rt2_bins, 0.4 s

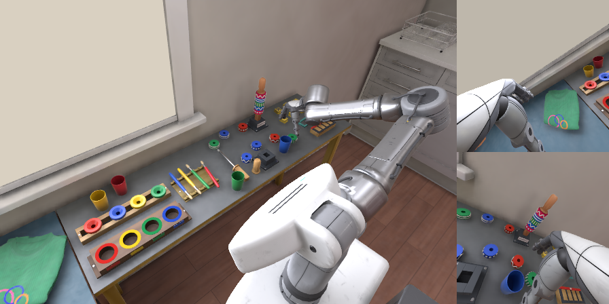R 493 -669 153, 0 0 -100, 89 -46 0, 104, tips 9 -10 133, 26 112 135, 7 113 135, -11 43 73. L 548 421 339, 0 0 -100, -100 0 0, 104, tips 9 10 133, 25 -112 135, 7 -113 135, -11 -113 131. Base. Camera 21 223 895, 49 -53 -69, -71 -70 3

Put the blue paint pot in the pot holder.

0 128 128 119 128 128 112 42 129 138 128 128 120 128 128 120 128 128 128 127 128 128 128 128 128 128 0 128 128 128 128 128 128 128 128 128 128 128 128 128 128 128
